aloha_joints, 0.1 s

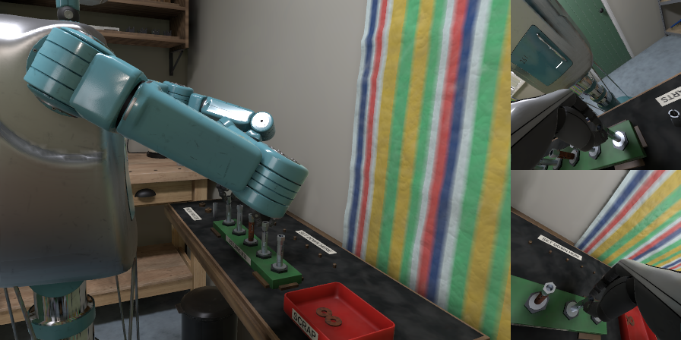R joints 64 20 -82 114 27 -111 103, 433 -67 120, 0 0 -100, 92 -40 0, 4, tips 16 32 124, 16 59 126, 7 45 63. L joints 85 26 -97 70 118 -96 -120, 431 159 118, -1 0 -100, 96 29 -1, 3, tips 16 -34 124, 15 -61 125, 7 -45 62. Torso joints 380. Base. Camera 37 -815 422, 43 88 -21, 90 -43 4
[1.477, 0.453, -1.688, 1.222, 2.062, -1.669, -2.103, 0.04, 0.016, -0.034, 0.124, 0.015, -0.061, 0.125, 0.007, -0.045, 0.062, 1.122, 0.347, -1.426, 1.984, 0.466, -1.930, 1.806, 0.05, 0.016, 0.032, 0.124, 0.016, 0.059, 0.126, 0.007, 0.045, 0.063, 0.380, 0.000, 0.000, 0.000]

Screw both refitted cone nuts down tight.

[1.477, 0.454, -1.689, 1.225, 2.060, -1.667, -2.099, 0.00, 0.015, -0.036, 0.123, 0.016, -0.059, 0.125, 0.006, -0.045, 0.063, 1.123, 0.348, -1.427, 1.985, 0.467, -1.927, 1.802, 0.00, 0.016, 0.035, 0.124, 0.016, 0.056, 0.125, 0.007, 0.045, 0.062, 0.380, 0.000, 0.000, 0.000]
